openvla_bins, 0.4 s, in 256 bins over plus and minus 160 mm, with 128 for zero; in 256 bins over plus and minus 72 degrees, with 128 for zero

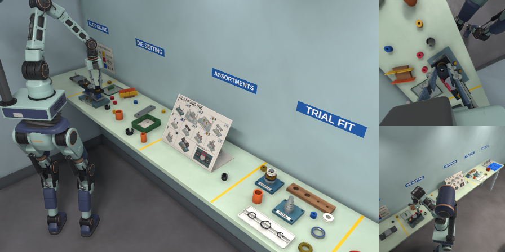R -606 -270 2200, 0 84 54, -87 26 -42, 32. Base. Camera 1089, 0 -85 -53

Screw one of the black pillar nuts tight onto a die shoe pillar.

127 128 129 128 198 172 1 128 128 128
